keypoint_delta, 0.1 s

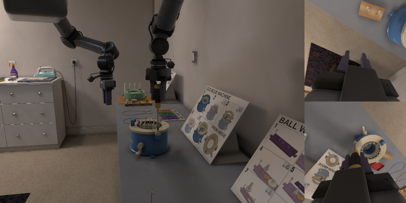R 25 201 922, 0 100 0, -87 0 49, 30. L -239 282 1181, 1 100 0, 48 -1 -88, 36. Base. Camera 473, 0 23 97, 100 -1 0

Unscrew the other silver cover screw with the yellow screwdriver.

R499499500468500508533500493 L500500500 B500500500
